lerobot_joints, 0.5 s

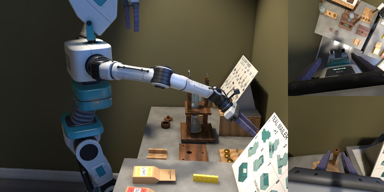R joints 90 50 -120 59 49 -43 -94, 678 -600 903, 55 -53 -64, -70 -72 0, 46. L joints 156 5 -104 67 -26 110 -115, 302 4 1351, 0 0 -100, 0 -100 0, 128. Torso joints 381. Base. Camera -253 -1577 1555, 34 88 -34, 93 -37 -3
{"right_j1.pos": 89.6, "right_j2.pos": 50.0, "right_j3.pos": -119.7, "right_j4.pos": 58.7, "right_j5.pos": 48.9, "right_j6.pos": -43.4, "right_j7.pos": -94.4, "right_grip.pos": 36, "left_j1.pos": 156.2, "left_j2.pos": 5.2, "left_j3.pos": -103.6, "left_j4.pos": 66.5, "left_j5.pos": -26.2, "left_j6.pos": 110.4, "left_j7.pos": -114.6, "left_grip.pos": 100, "t1.pos": 380.8, "forward.pos": 0.0, "left.pos": 0.0, "turn_left.pos": 0.0}

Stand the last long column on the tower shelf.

{"right_j1.pos": 83.6, "right_j2.pos": 44.5, "right_j3.pos": -118.4, "right_j4.pos": 45.5, "right_j5.pos": 53.6, "right_j6.pos": -36.9, "right_j7.pos": -99.0, "right_grip.pos": 36, "left_j1.pos": 156.2, "left_j2.pos": 5.3, "left_j3.pos": -103.6, "left_j4.pos": 66.6, "left_j5.pos": -26.1, "left_j6.pos": 110.4, "left_j7.pos": -114.5, "left_grip.pos": 100, "t1.pos": 380.8, "forward.pos": 0.2, "left.pos": 0.0, "turn_left.pos": 0.0}
